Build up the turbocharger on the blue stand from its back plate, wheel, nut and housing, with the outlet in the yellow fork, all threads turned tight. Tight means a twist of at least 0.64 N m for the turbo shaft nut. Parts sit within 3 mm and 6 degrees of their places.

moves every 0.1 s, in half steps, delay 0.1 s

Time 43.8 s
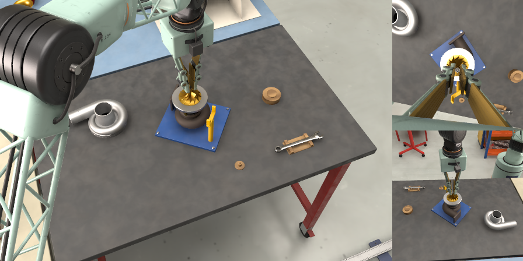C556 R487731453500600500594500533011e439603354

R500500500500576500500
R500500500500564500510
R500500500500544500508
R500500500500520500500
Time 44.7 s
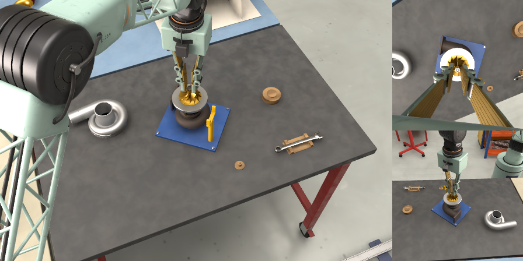C556 R487731453500600500597500477020e439603354

R500500500500432500500
R500500500500418500500
R500500500500416500500
R500500500500416500500
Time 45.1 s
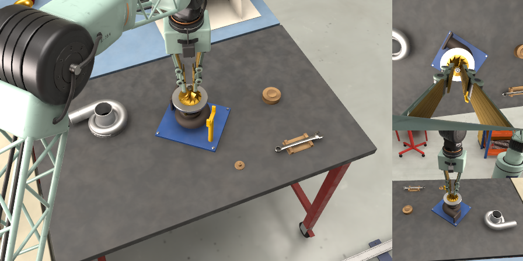C556 R487731453500600500599500516020e439603354

R500500500500418500500
R500500500500418500500
R500500500500418500500
R500500500500418500500
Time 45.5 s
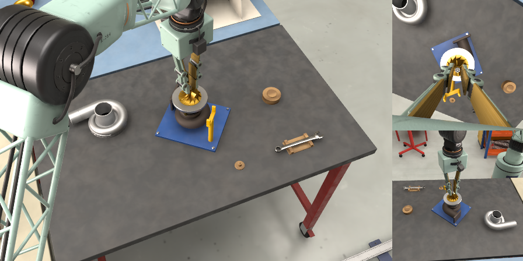C556 R487731453500600500570500571020e439603354

R500500500500418500500
R500500500500418500500
R500500500500418500500
R500500500500418500500
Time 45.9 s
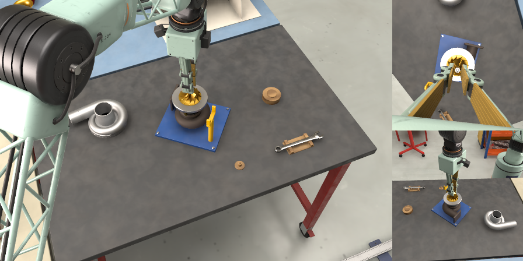C556 R487731453500600500516500599020e439603354

R500500500500418498500
R500500500500418498500
R500500500500418500500
R502500500498418500500
